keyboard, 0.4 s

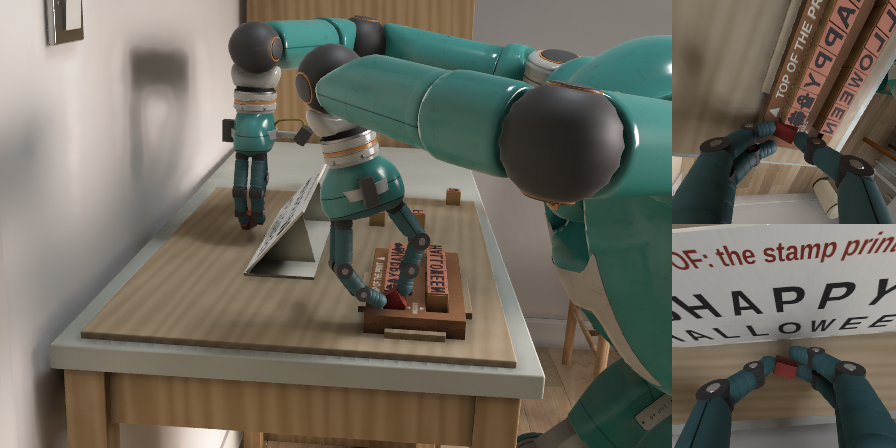R -107 335 1209, 0 100 0, -11 0 -99, 16, tips 0 -17 145, 12 14 146, -12 19 147. L 68 327 889, 29 96 -3, 93 -28 24, 18, tips 0 19 145, 12 -17 147, -12 -15 146. Base. Camera 382, 1 28 96, 100 -3 0

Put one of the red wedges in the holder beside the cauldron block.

R> x15 L> j1 x17 thumb 0 -3 -2 index 0 2 -1 middle 0 3 -1
